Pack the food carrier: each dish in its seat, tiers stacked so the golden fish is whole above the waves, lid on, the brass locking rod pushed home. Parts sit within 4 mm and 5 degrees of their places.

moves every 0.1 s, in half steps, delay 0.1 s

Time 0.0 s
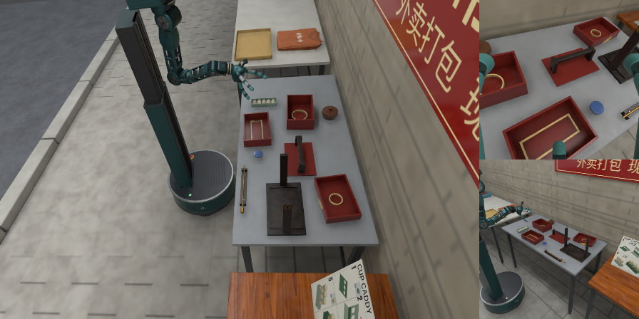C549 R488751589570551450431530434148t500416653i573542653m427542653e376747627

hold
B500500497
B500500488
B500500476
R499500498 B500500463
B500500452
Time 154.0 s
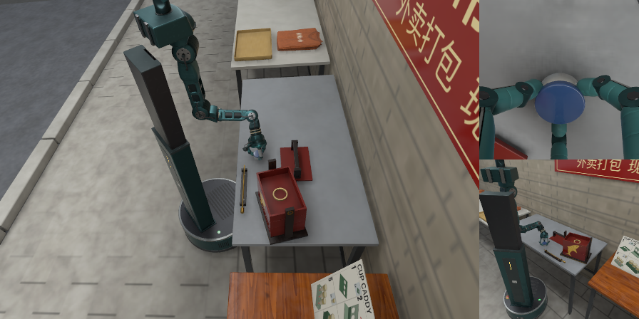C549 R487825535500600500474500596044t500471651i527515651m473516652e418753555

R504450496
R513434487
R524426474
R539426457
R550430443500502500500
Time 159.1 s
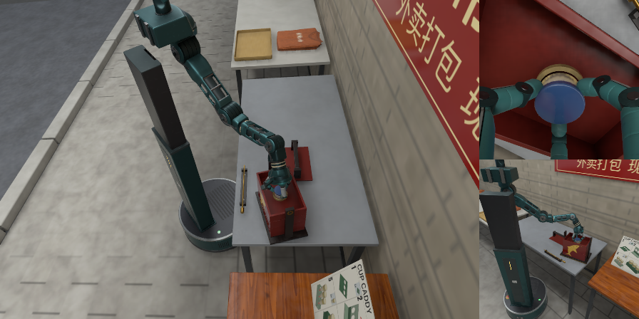C549 R510783441501600500480500598044t500471651i527515651m473516651e461723507

R500510500i461480475
R500508500i461480475
R500506500i461480475
Ri461480475
Ri461480475
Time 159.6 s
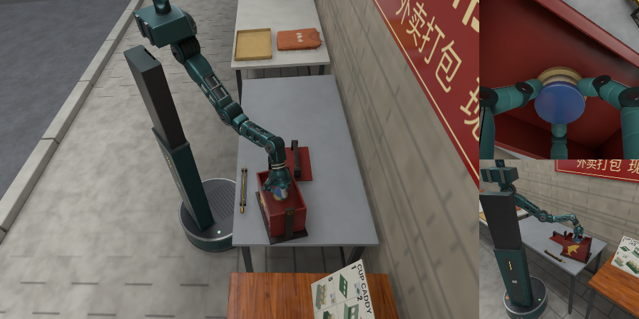C549 R511785441502600500480500598044t500471651i527515651m473516651e461722507

Ri461480475m540476471
Rt500529486i464482478m537478475
Rt500514495i482491493m519489492
R500502500t500499500i500500501m500500501
Ri501500500m499500500
Rt500499500i501501500m499501500
Rt500499500i501501500m499501500
Rt500497500i502501500m498501500
R500494502t500492500i505503500m495503500
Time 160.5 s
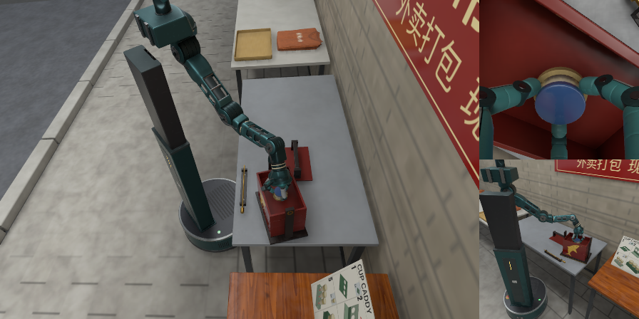C549 R511785441502600500480500598050t500468652i529517651m470517652e461722507

R500482502t500493501i507504501
R500470500i504503501m497502500
R500464500
R500462500
R500462500
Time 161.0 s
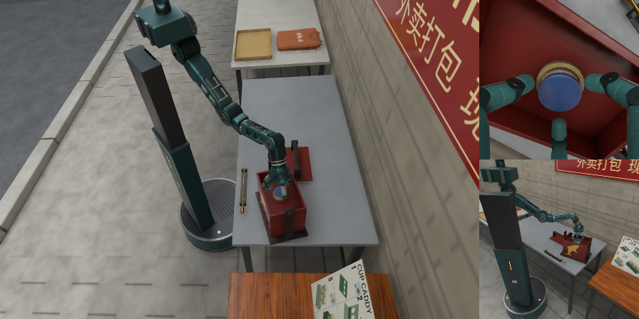C549 R511778441502600500480500598063t500461653i535520652m466520652e461723507

R500474500
hold
hold
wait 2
R507488509494498494500t500501500i499500500
R517478519489498489500t500505499i494497499m506497499
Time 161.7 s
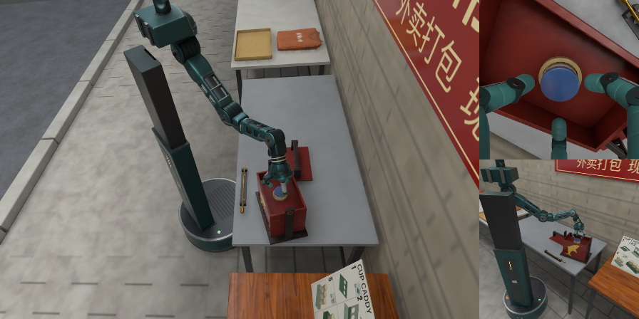C549 R511774441502600500480500598063t500460653i535520652m466520652e461722507

R533474540485498485500t500501500i498499500m501499500
R548474555483496483500
R557478568485494483500
R563482575487494485500
R563488578491494487500
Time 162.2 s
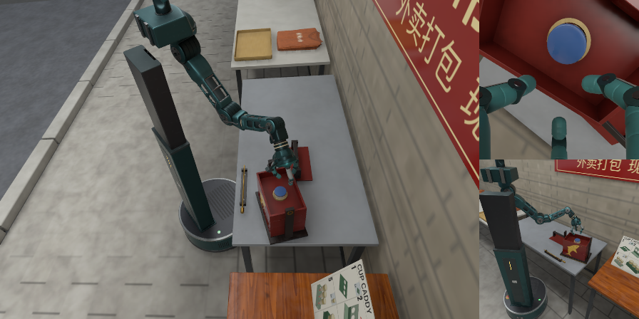C549 R521768452515598488477516596059t500462652i532519652m467519652e460731518

R558496582493492487500
R546512587495490488500
R532528590497490490500
R520540592499490490500
R512550587501490492500
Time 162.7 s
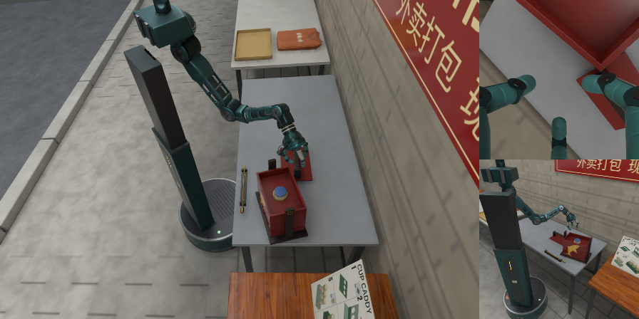C549 R535768472526595482473525593059t500462652i533519652m467519652e459738531

R508556585504490494500
R508558583504488496500
R508558581506488498500
R507556577508490501500
R505550571508490501500
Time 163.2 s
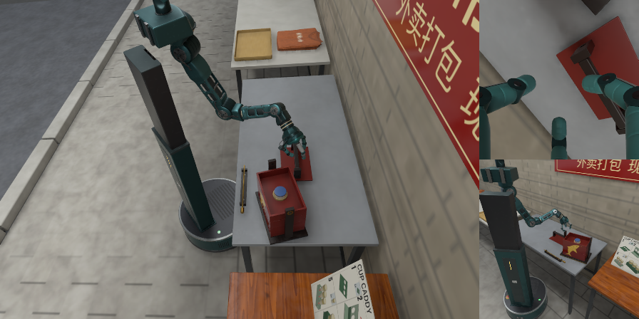C549 R538783497533594488465524590059t500462652i533519652m467519652e452744542

R504544564506490502500
R504538554506492502500
R505534546508494503500
R504528536506494502500
R502520528504496502500
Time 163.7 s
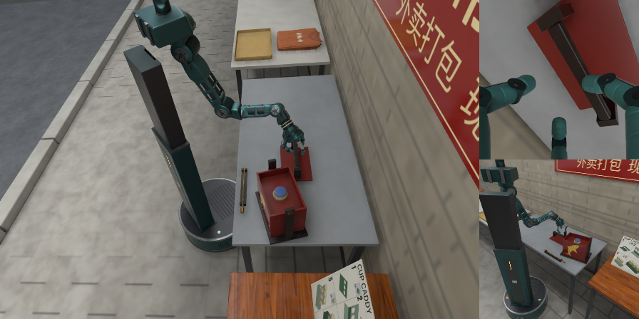C549 R540795514532595496457518589059t500462652i533519652m467519652e450746547

R501510516
hold
R500500500502500500500
hold
hold
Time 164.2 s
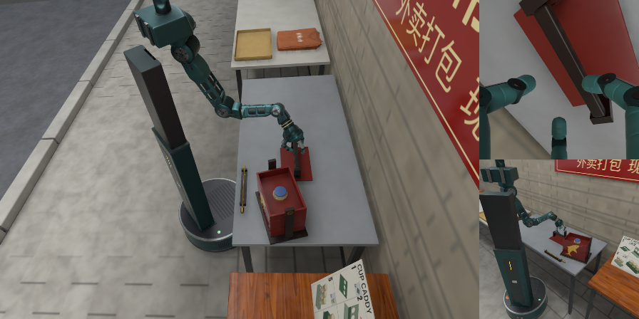C549 R540798518531595498456516588059t500462652i533519652m467519652e450746548

hold
hold
R500520500t500502500i498499500m502499500
R500542500t500508498i490494498m509495498
R500550500t500503499i497498499m503498499
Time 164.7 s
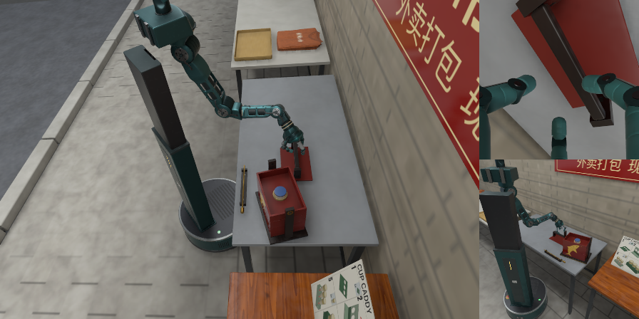C549 R540799518531595499456515588059t500462652i532519652m467519652e450746548

R500546500t500499500i501501500m499500500
R500540502m496502501
R500530502
R500516500
hold
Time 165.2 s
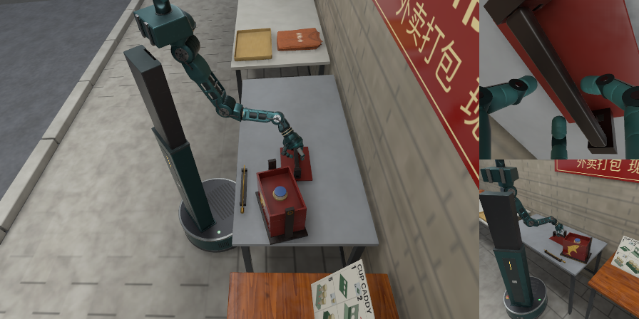C549 R540811518531595499456515588055t500464652i531518652m469518652e451745547

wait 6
Rt500504500i496498500m503498500
hold
Rt500504500m503498500
Rt500504500i496498500m503498500
Rt500504500m503498500
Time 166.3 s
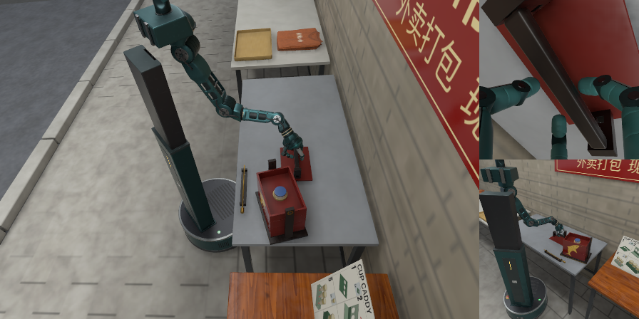C549 R540811518531595499456515588049t500467652i528516652m471517652e451745547

Rt500504500i499500500m503498500
Rt500504500i501501500m503498500
Rt500504500m503498500
Rt500504500m503498500
Rt500504500m503498500
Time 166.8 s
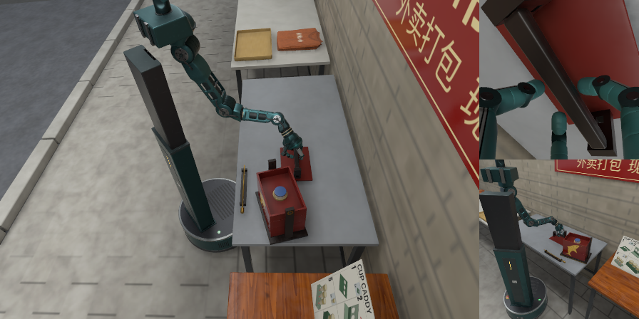C549 R540811518531595499456515588041t500473652i528516652m476514652e451745547

Rt500504500m503498500
Rt500504500m503498500
Rt500504500m503498500
Rt500504500m503498500
Rt500504500m503498500
